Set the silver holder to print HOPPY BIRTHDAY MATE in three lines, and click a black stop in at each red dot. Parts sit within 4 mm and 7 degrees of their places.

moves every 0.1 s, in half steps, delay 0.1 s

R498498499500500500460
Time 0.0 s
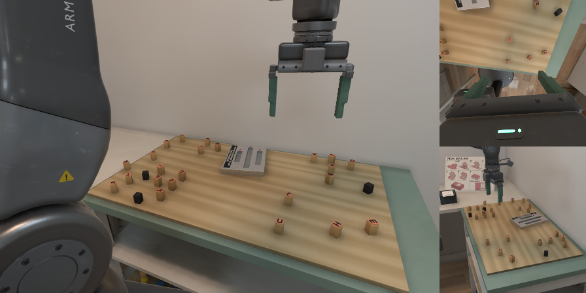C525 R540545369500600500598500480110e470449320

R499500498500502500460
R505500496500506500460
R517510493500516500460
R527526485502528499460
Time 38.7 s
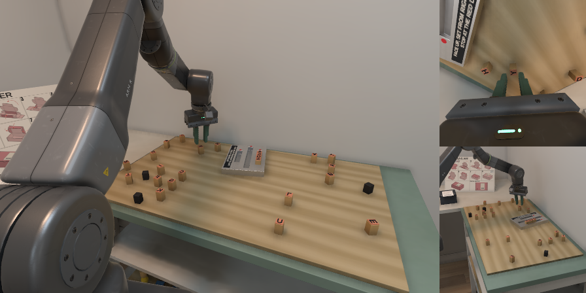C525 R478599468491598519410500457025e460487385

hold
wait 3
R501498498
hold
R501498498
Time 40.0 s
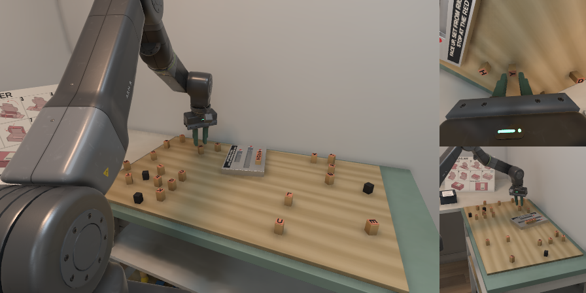C525 R478601469491598519410500457025e460489386

R497520503
R498512501
R499504498
hold
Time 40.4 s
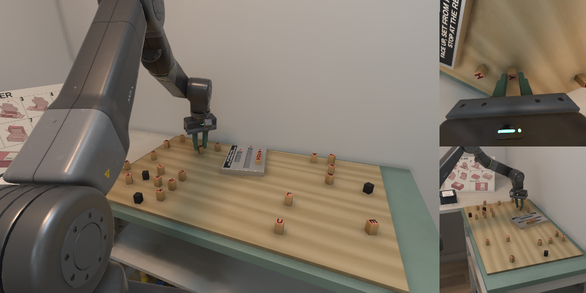C525 R477605470491598519410500457025e460492388

hold
R500498500500500500475
hold
hold
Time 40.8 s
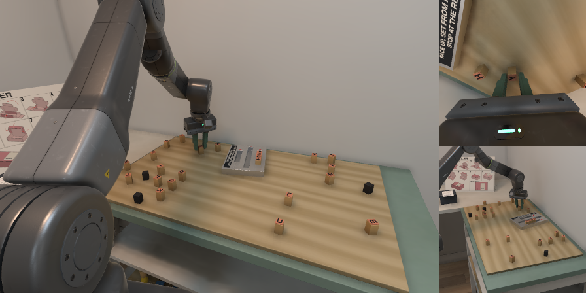C525 R477606470491598519410500457025e460492388

hold
hold
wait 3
R501488498
R501474498
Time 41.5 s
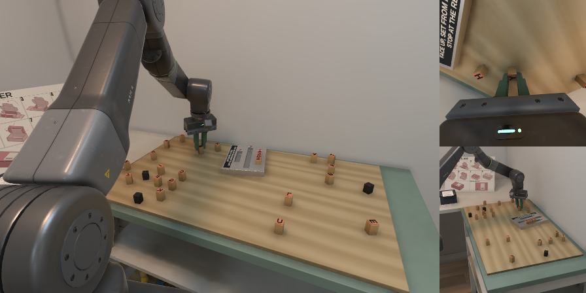C525 R477606470491598519410500457017e460492388

R505458496500502500500
R515450493500506500500
R544452486500516500500
R577460478498526501500
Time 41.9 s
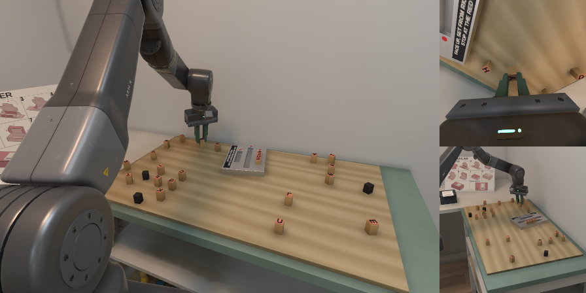C525 R480597469492598519408500460017e460488385

R608476469498536501500
R627490465500542500500
R633498463500544500500
R627500463500544500500
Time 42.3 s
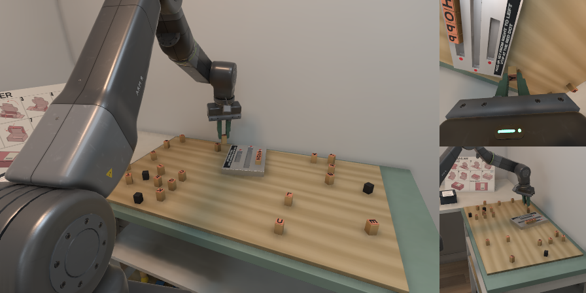C525 R504593463497598520401499486017e470485381

R613502467499540498500
R596502473501532498500
R571506480501524498500
R548510485500518500500
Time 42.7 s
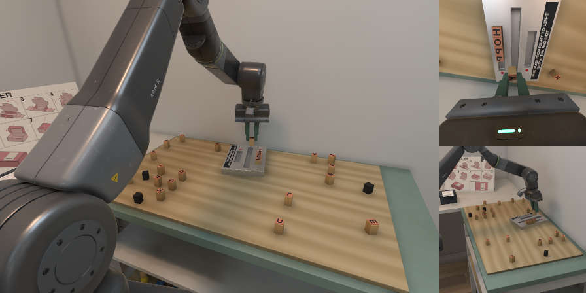C525 R527593457503598521401500514017e482486379

R524510490500510500500
R511506495
R503502497499502498500
hold
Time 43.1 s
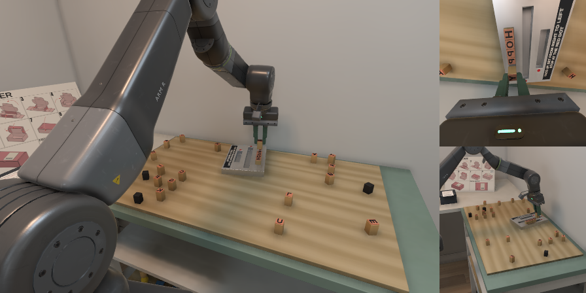C525 R533596455504598520402500520017e485488379

R498498499500500500500
hold
hold
R498502499
R498510501
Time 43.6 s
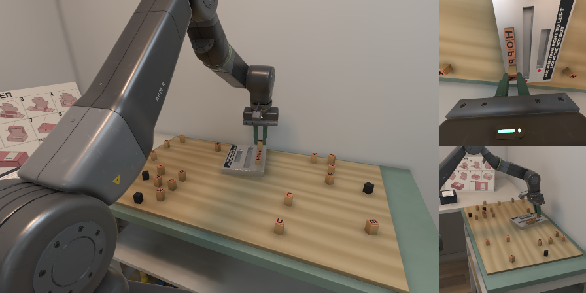C525 R533596455504598520402500520017e485488379

R498518501
R498522499
R497522497
R499522496
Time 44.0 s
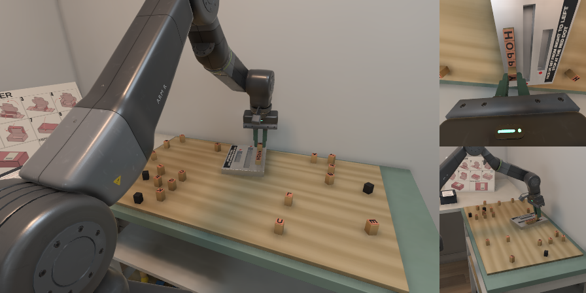C525 R533599455504598520402500520017e486490380

R498518494
R498512494
hold
hold
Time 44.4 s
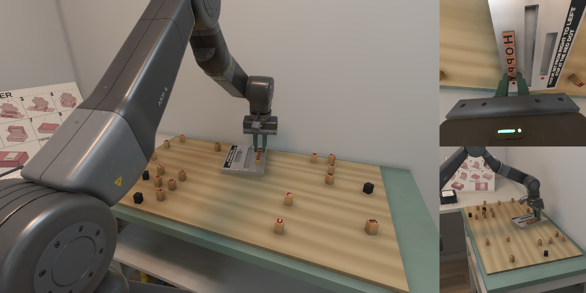C525 R533604455504598520402500520017e486492381

hold
hold
hold
R497498497
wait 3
R498500499500500500510
R498500499500500500508
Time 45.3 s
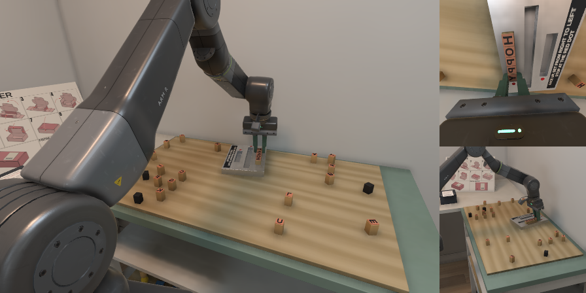C525 R532604455504598520402500520017e486492381

hold
hold
hold
hold
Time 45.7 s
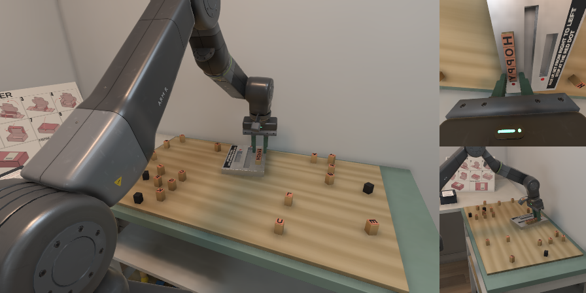C525 R532604455504598520402500520027e486492381

hold
hold
hold
hold
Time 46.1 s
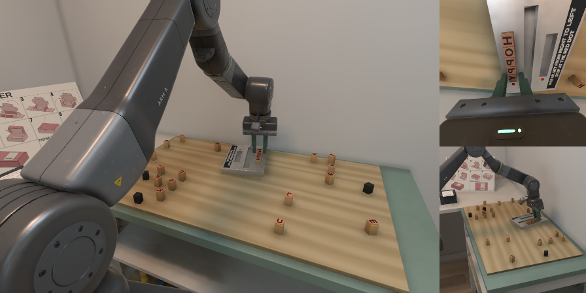C525 R532604455504598520402500520025e486492381

hold
R499490498
R499480496500498500500
R505470490500488500500
R519466480498472501500
R546470452494444500500
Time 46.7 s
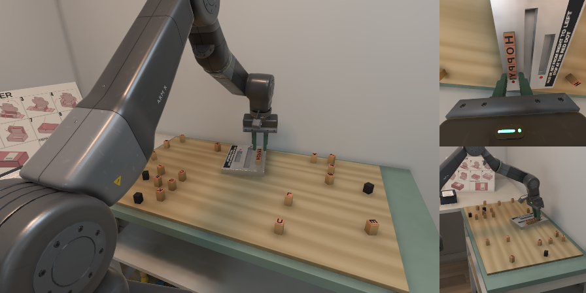C525 R533600454503598520401500517025e486490380

R571480426491416499500
R591488407491404499500
R599496401491400497500
R602498397492398494500
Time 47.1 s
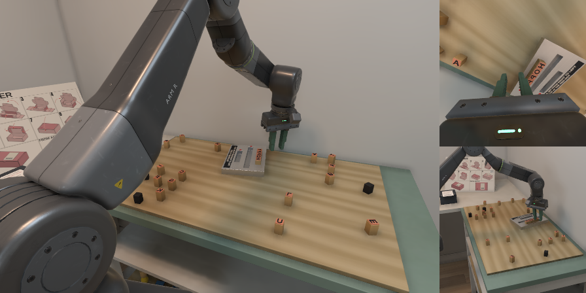C525 R547596440494599514407500463025e496489374

R599500401493398492500
R588502410495398491500
R575506425495398489500
R558510444496400489500
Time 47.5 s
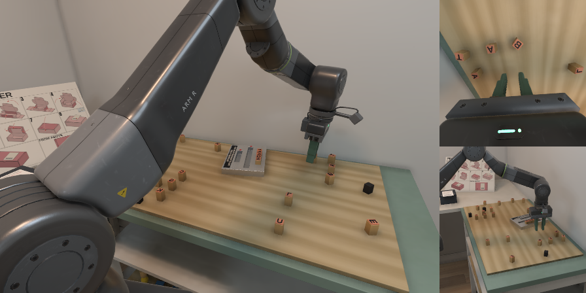C525 R568596419493600504458500409025e509492367

R541516462499406490500
R521514479500430492500
R509508489500458494500
R501500496501480498500
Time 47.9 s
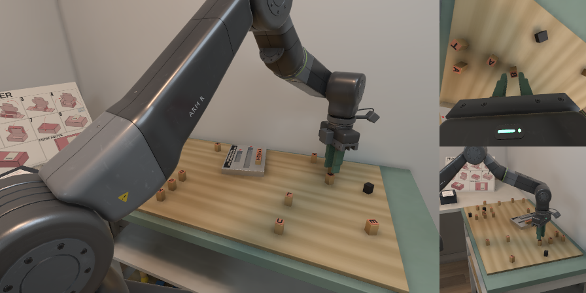C525 R578600410498600500522500402025e513493365

hold
R498498499
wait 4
R496498499
hold
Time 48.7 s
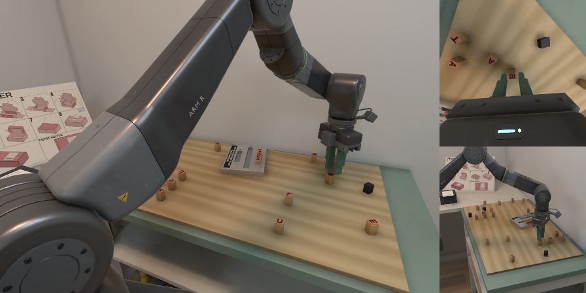C525 R579600410499600500530500405025e513493364

hold
hold
R498504501
R496512501499500498500
R496520501
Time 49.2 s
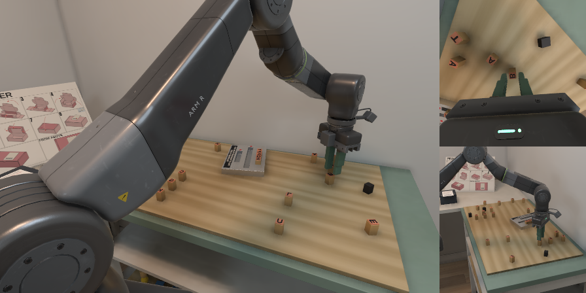C525 R578600410499600500530500405025e513493365

R498522499
R499518498
R499512498
hold
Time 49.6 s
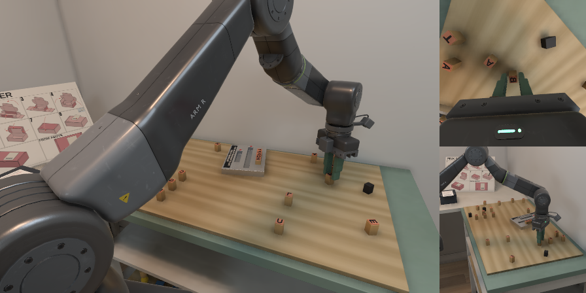C525 R578605410500600500530500405025e514496366

hold
R498496499500500500475
hold
R498498499
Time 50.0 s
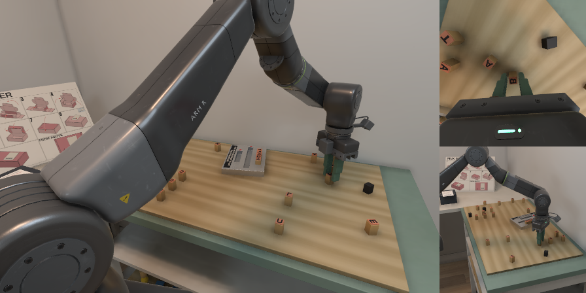C525 R578606410500600500530500405025e514496366

hold
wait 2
R498488499
R498474499
R494458500500498500500
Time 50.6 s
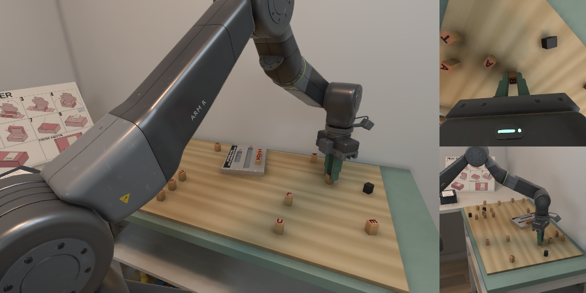C525 R578605410500600500530500405017e514496366

R486450502500494500500
R460450512500480500500
R430458524500466500500
R404474534500454500500
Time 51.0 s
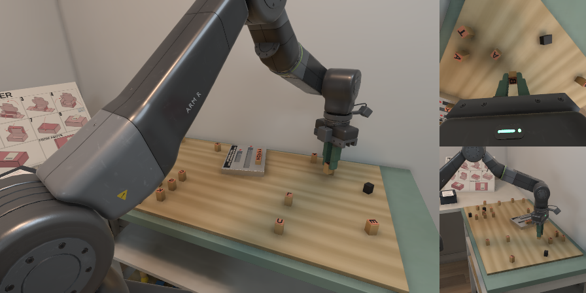C525 R575596412500600500537500407017e510490364

R388490538500444500500
R383498540500440500500
R380498539500442500500
R384498538501444502500
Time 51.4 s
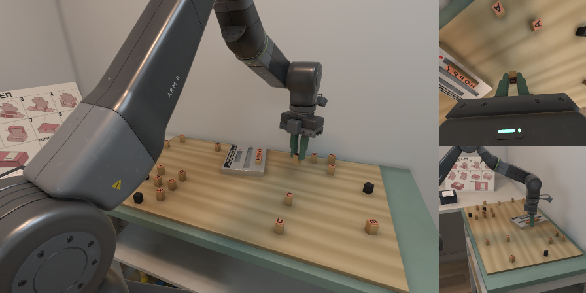C525 R552593420500600500570500428017e496482367

R388498538501444502500
R402502534500450500500
R415504528500458500500
R437506521501468502500
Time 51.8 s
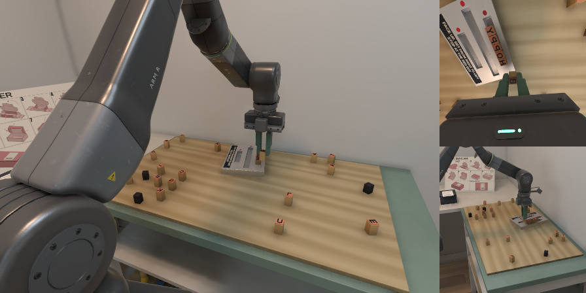C525 R529593428500600500592500462017e484478370

R456510514501478502500
R475510508500488500500
R488506502
hold
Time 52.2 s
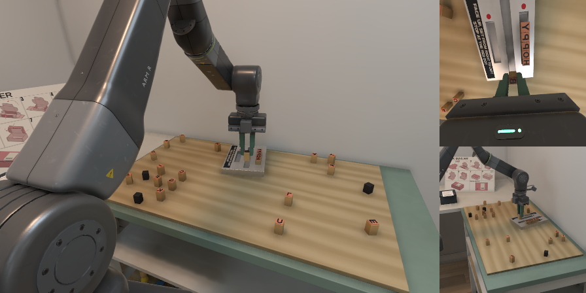C525 R519595432500600500598500479017e479478372

hold
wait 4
R501498498
hold
hold
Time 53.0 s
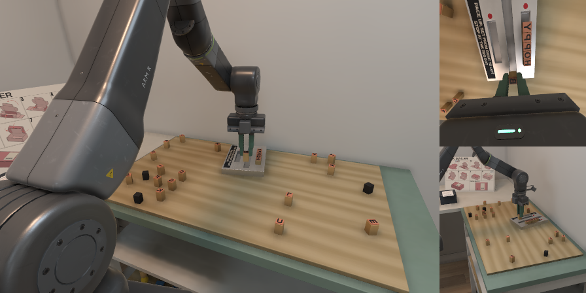C525 R518596432500600500598500479017e478478372

R498498501500498500500
R498500501
R499508498
R499516498
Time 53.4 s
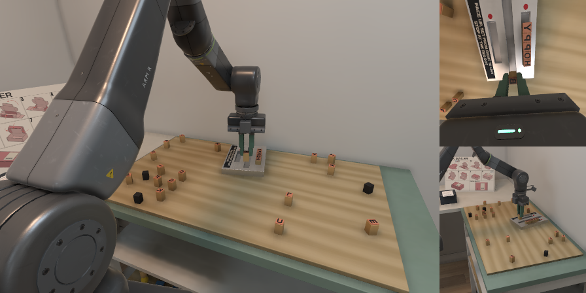C525 R518596432500600499598500480017e479478372

R499520498
R499524498
R499524496
R499522496502500499500
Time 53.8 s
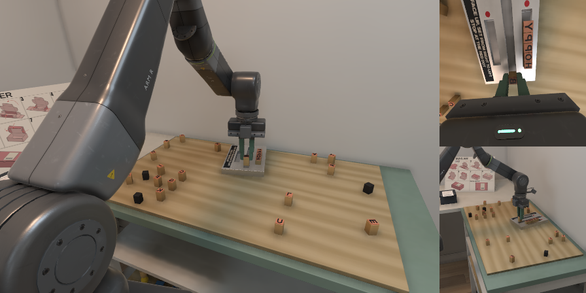C525 R519600432500600499598500480017e479480374

R499516496
R498512494
hold
hold
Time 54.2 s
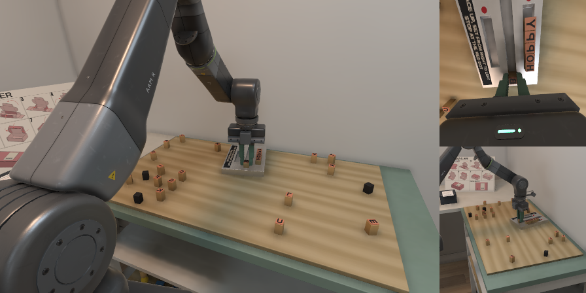C525 R519604432500600500598500480017e480482375

hold
R499500498500500500510
R499500498500500500508
hold
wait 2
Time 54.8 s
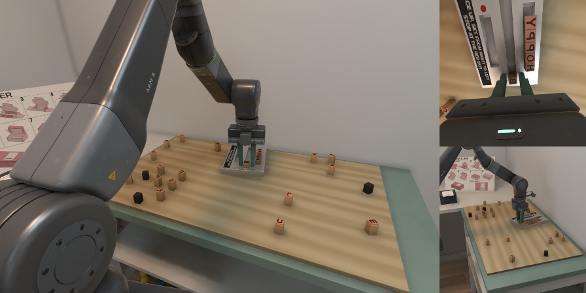C525 R519605431500600500598500480025e480482375

hold
R498498499
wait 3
R499490498
R498480499
R489470497500502500500
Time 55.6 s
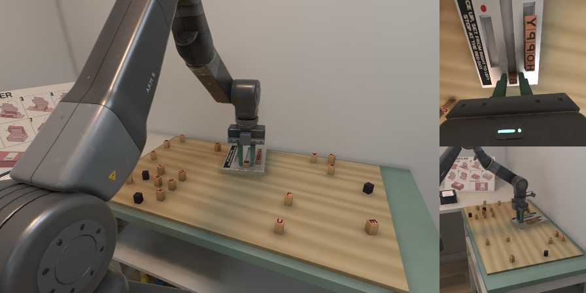C525 R518604431500600500598500480025e480482375

R474464497500506500500
R441468499500512500500
R408478499500518500500
R385488500500522500500
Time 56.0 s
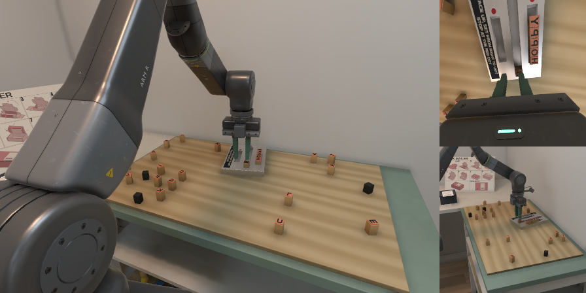C525 R512598431500600500597500475025e475477372

R374494499500524500500
R372498498500526500500
R372498499500526500500
R374500499501524502500
